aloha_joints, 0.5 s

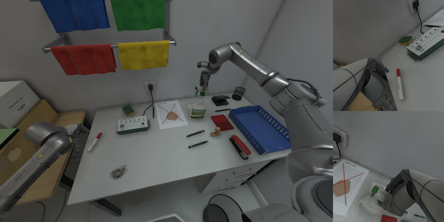R joints 60 59 -38 70 -119 81 -150, 741 -376 992, -17 4 -99, 96 -23 -17, 19, tips 16 32 134, 24 67 135, 7 68 135, -11 68 130. L joints 15 49 -22 118 30 -76 41, 599 357 839, 0 0 -100, -100 0 0, 104, tips 9 10 133, 25 -112 135, 6 -113 135, -11 -113 131. Torso joints 709. Base. Head -11 43. Camera 138 -17 1412, 71 -15 -68, -20 -98 0
[0.263, 0.860, -0.386, 2.054, 0.517, -1.320, 0.709, 1.00, 0.009, 0.010, 0.133, 0.025, -0.112, 0.135, 0.006, -0.113, 0.135, -0.011, -0.113, 0.131, 1.053, 1.029, -0.669, 1.217, -2.083, 1.406, -2.612, 0.18, 0.016, 0.032, 0.134, 0.024, 0.067, 0.135, 0.007, 0.068, 0.135, -0.011, 0.068, 0.130, 0.709, 0.000, 0.000, 0.000, -0.200, 0.749]

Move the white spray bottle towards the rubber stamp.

[0.263, 0.860, -0.387, 2.053, 0.517, -1.320, 0.709, 1.00, 0.009, 0.010, 0.133, 0.025, -0.112, 0.135, 0.006, -0.113, 0.135, -0.011, -0.113, 0.131, 1.051, 1.027, -0.670, 1.214, -2.083, 1.403, -2.614, 0.21, 0.016, 0.031, 0.134, 0.024, 0.069, 0.135, 0.007, 0.069, 0.135, -0.011, 0.070, 0.131, 0.709, 0.000, 0.000, 0.000, -0.200, 0.749]
